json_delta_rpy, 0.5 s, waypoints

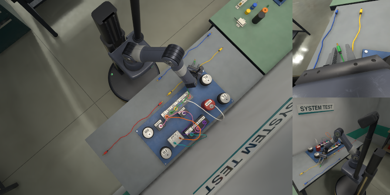R 404 322 46, -32 76 -57, 92 39 1, 30. Base. Camera 466 -250 1370, -10 10 -99, 68 73 0

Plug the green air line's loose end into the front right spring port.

{"arm": {"position": {"x": -13.8, "y": 5.6, "z": -15.4}, "rotation": {"roll": 0.1, "pitch": 0.4, "yaw": 1.9}, "grip": 0.22}, "base": {"forward": 0.0, "left": 0.1, "turn_left": 0.0}}
